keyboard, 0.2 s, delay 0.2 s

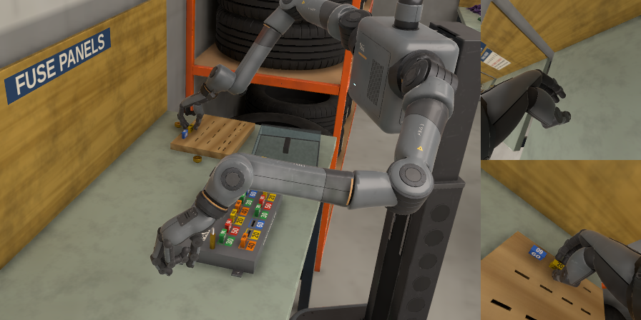R -136 824 1830, 0 100 0, -95 0 31, 21, tips 17 28 123, 25 65 125, 6 65 125, -13 40 66. L -86 705 890, 1 100 -1, 94 -1 34, 30, tips 17 -24 124, 26 -70 125, 6 -70 124, -13 -40 67. Base. Camera 872, 2 46 89, 100 -5 0

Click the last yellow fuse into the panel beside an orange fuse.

R> x12 thumb 0 2 0 index 0 -3 0 middle 0 -3 0
